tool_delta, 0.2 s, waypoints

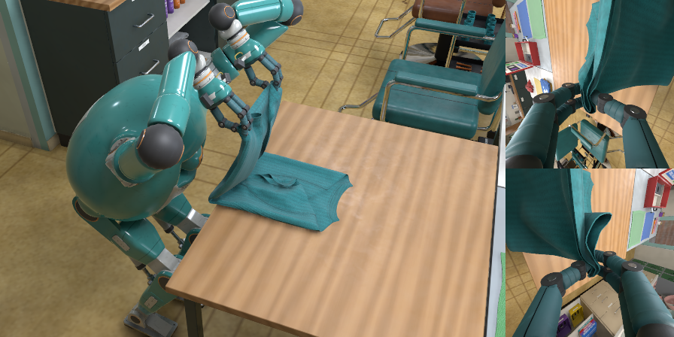R -23 820 1139, 60 77 -23, 71 -64 -29, 0, tips 0 -3 145, 12 10 147, -12 10 148. L 61 819 1343, 60 77 -24, -71 64 28, 0, tips 0 7 142, 12 -10 145, -12 -9 145. Base. Camera 1211, 0 64 77, 100 -1 0

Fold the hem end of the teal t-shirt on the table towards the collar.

R500501501500500500500t500527482i500476488m500475487 L500499501500500500500t500481489i500519491m500517492
